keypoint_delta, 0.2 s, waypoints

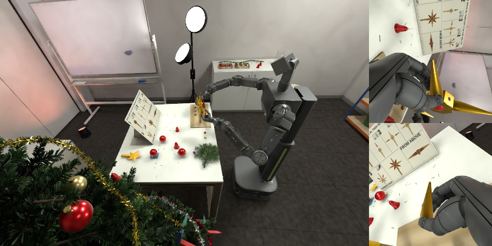R 72 799 1161, -28 35 -90, -87 29 39, 14, tips 13 26 104, 20 51 105, 6 54 105, -8 35 47, -18 34 43. L 102 723 943, -30 -47 83, 82 -57 -2, 15, tips 13 -25 105, 20 -52 105, 6 -52 105, -9 -36 47, -18 -35 43. Base. Camera 1916, -4 66 75, 100 7 0

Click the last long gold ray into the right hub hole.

R510506493484453495509449482t502519493i498490496m499489495r500500500l500500500 L500500500488508500511492499t502480493i498510496m499510495r500500500l501501501 B500500500
